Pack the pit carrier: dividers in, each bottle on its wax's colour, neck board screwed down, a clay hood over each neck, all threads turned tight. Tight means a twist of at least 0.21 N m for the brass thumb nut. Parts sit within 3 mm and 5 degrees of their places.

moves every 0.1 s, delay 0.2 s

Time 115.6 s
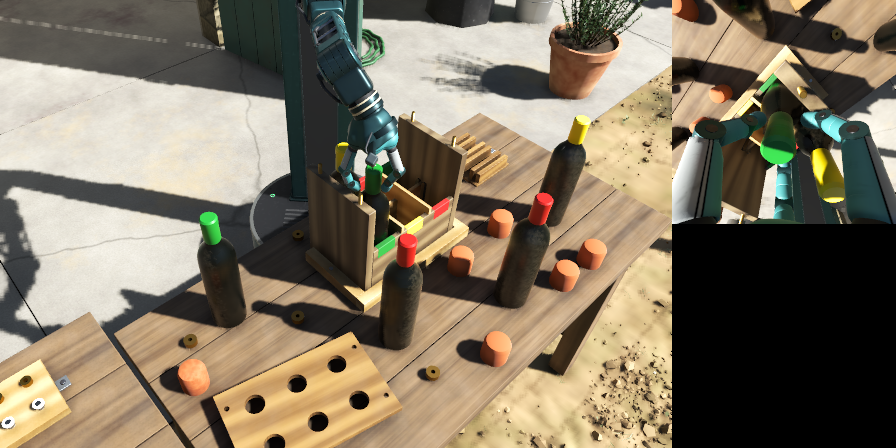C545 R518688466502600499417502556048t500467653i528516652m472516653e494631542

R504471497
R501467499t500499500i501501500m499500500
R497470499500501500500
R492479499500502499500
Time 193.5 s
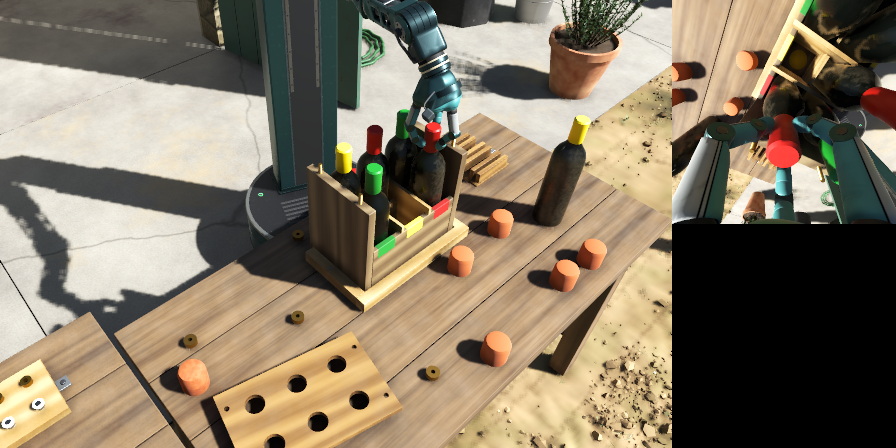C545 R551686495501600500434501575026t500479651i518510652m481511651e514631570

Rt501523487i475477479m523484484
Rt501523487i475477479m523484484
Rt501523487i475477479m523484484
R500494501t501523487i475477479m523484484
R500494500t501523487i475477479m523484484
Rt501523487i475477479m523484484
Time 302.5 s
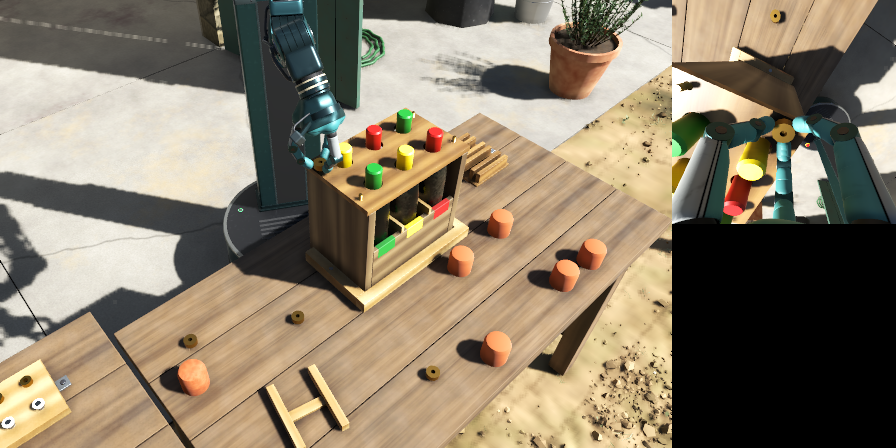C545 R493685477500600500425500566026t500478651i518511651m482510652e473655547

R500499500500480499500t500506498i491495496m510494495
R500500500501512500500t500510496i487493494m514492493
R500500500501540500500
R500500500500553500500
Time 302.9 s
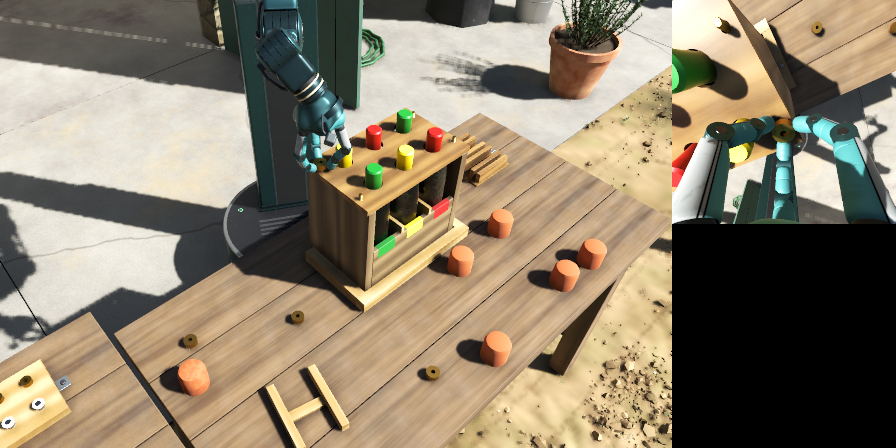C545 R493685477500600500404500528023t500480651i517510651m483510652e472652544

R501500500499553500500t500505498i492496497m509495496
R501499500499540500500t500502499i497499499m503498499
R500499499500520500500t500499500i501500500m499500500
R500500499500488500500t500499500i501501500m499501500
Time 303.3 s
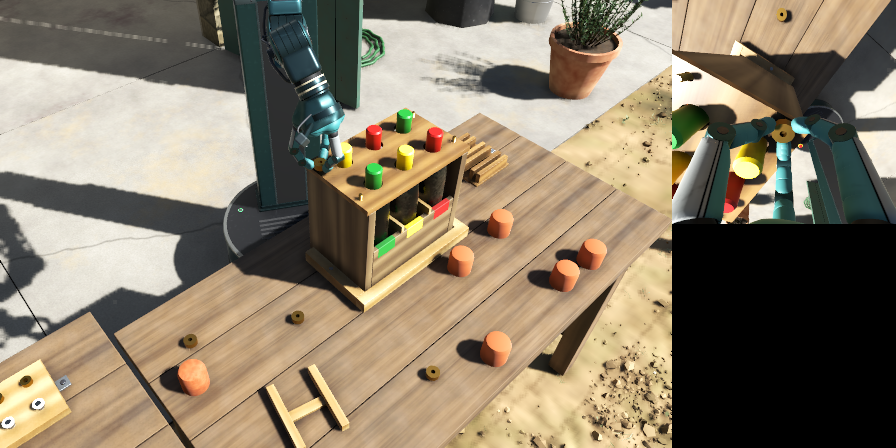C545 R493685477500600500446500584022t500480651i517510651m484509651e476658551

R500500500500460500500t500499500
R500500500500447500500
R500500500500447500500t500498501i501501500m499500500
R500500500500460500500t500502500i496498499m505497498
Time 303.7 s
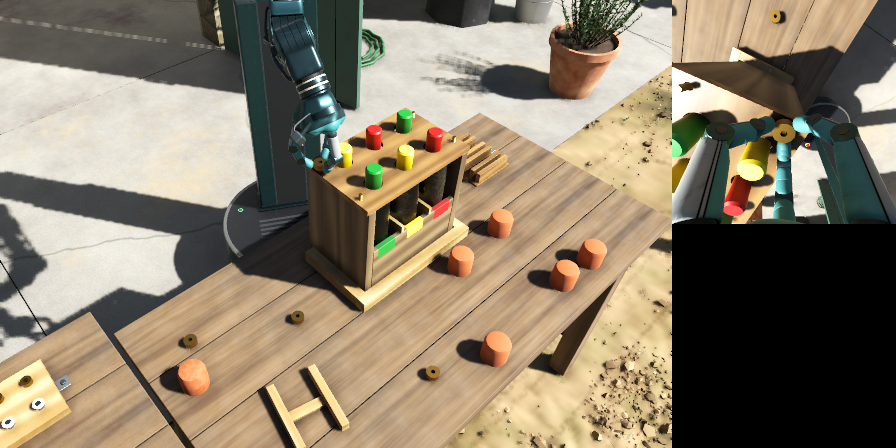C545 R493685477500600500425500566026t500478651i518511652m482510652e473655547

R500500500500480499500t500506498i491495496m510494495
R500500500500512499500t500510496i487493494m513492493
R500500500500540500500t500506497i490494495m510494495
R500499500500553500500i491495496
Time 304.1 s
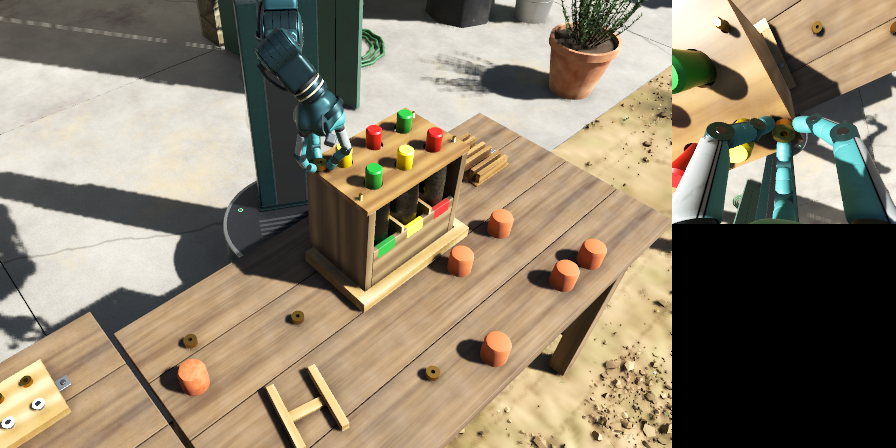C545 R493685477500600500404500528023t500480651i517510651m483510651e472652544

R500499500500553500500t500504498i493496497m508496497
R501499499500540500500t500502499i498499499m503499499
R501499499500520500500t500499500i501500500m499500500
R500499500500488500500
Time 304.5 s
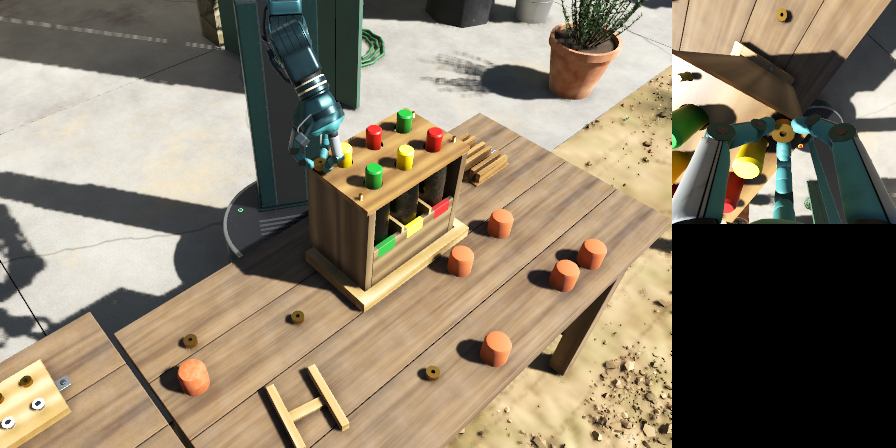C545 R493685477500600500446500584022t500480651i517510651m483510651e476657550

R500500500500460500500m500500499
R500500500500447500500
R500500500500447500500t500498501i501501501m499501501
R500500500500462499500t500502500i496498499m504498499
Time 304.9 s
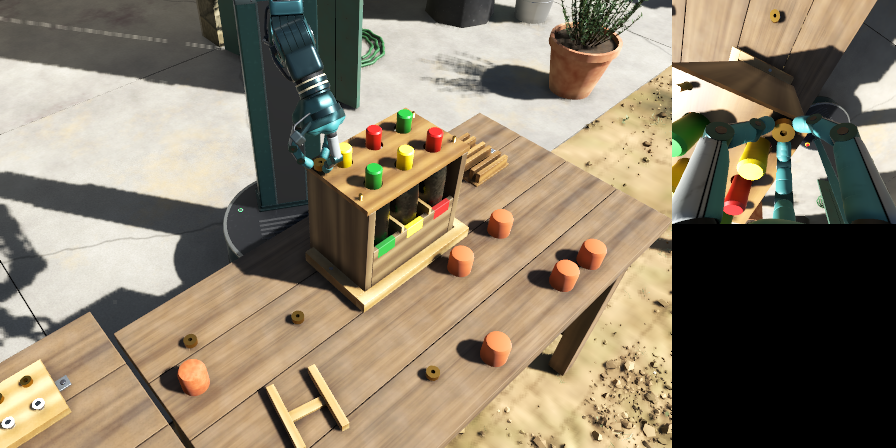C545 R493685477500600500425500566025t500478651i518510651m482510651e473655547

R500500499500480499500t500506498i491495496m510494496
R500500500500492500500t500509496i487493494m513493494
Rt500506497i491495495m509495495
Ri491495495m509495495
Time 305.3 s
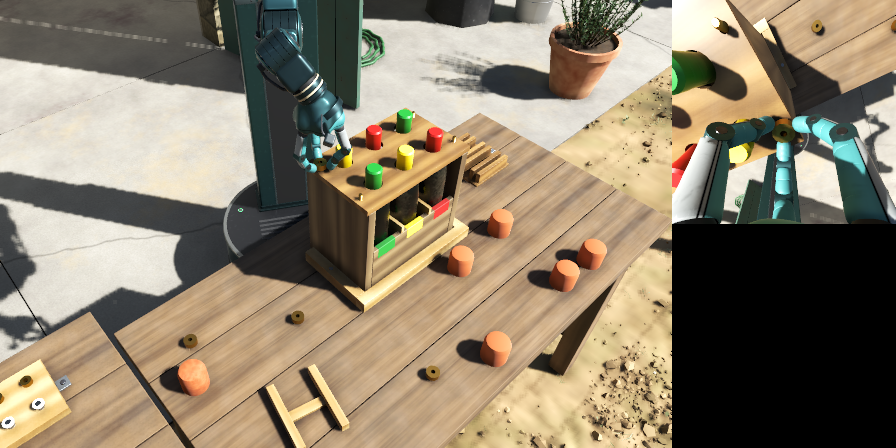C545 R493685477500600500403500525023t500480651i517510651m483510651e472651543

hold
R500499500500504500500t500508497i487493494m513493494
R500500500500521500500t500511495i484491491m516491491
R500500500500540500500i484491491m517490491
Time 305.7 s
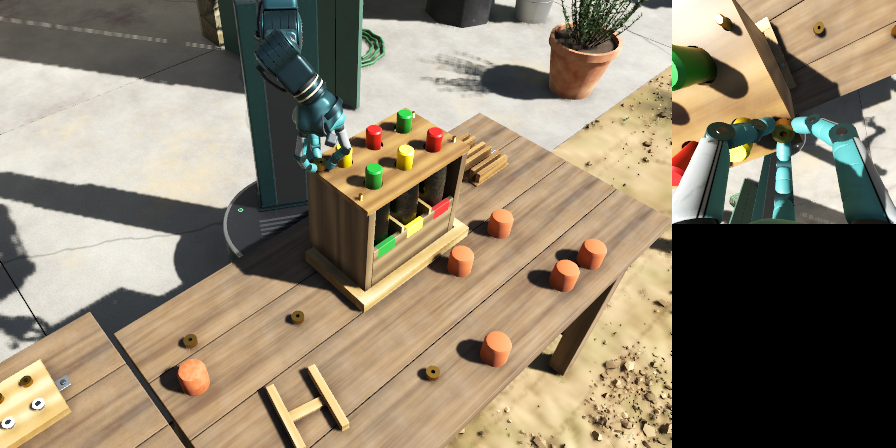C545 R493685477500600500404500526022t500480651i516509651m484509651e472651543

R501500500500551500500t500509496i487493493m513492493
R501500500500552500500t500507497i491495495m510494495
R501500499499539500500t500502499i497498498m503498498
R501500499499519500500t500499500i501500500m499500500
